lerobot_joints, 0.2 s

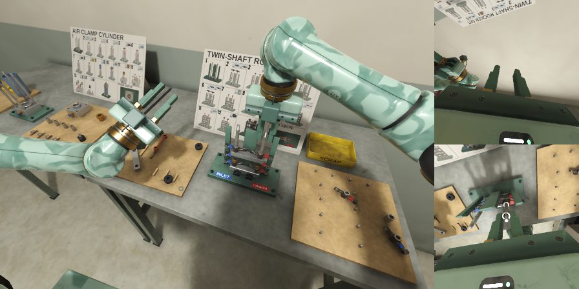R joints 90 6 -72 76 128 -133 -59, 508 0 194, 0 -1 -100, -8 -100 1, 16. L joints 94 74 -123 127 -60 -68 132, 496 250 278, 83 -42 37, 20 84 50, 30. Torso joints 336. Base. Camera 143 22 523, 66 19 -72, 27 -96 0
{"right_j1.pos": 89.9, "right_j2.pos": 6.0, "right_j3.pos": -72.4, "right_j4.pos": 76.2, "right_j5.pos": 127.7, "right_j6.pos": -132.7, "right_j7.pos": -58.9, "right_grip.pos": 15, "left_j1.pos": 93.9, "left_j2.pos": 74.4, "left_j3.pos": -122.8, "left_j4.pos": 126.8, "left_j5.pos": -59.9, "left_j6.pos": -68.0, "left_j7.pos": 132.3, "left_grip.pos": 27, "t1.pos": 335.9, "forward.pos": 0.0, "left.pos": 0.0, "turn_left.pos": 0.0}

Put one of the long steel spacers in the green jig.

{"right_j1.pos": 85.2, "right_j2.pos": 5.9, "right_j3.pos": -71.2, "right_j4.pos": 76.9, "right_j5.pos": 122.0, "right_j6.pos": -131.6, "right_j7.pos": -60.4, "right_grip.pos": 11, "left_j1.pos": 94.1, "left_j2.pos": 74.5, "left_j3.pos": -122.7, "left_j4.pos": 126.8, "left_j5.pos": -59.9, "left_j6.pos": -67.8, "left_j7.pos": 132.2, "left_grip.pos": 27, "t1.pos": 334.9, "forward.pos": 0.0, "left.pos": 0.0, "turn_left.pos": 0.0}
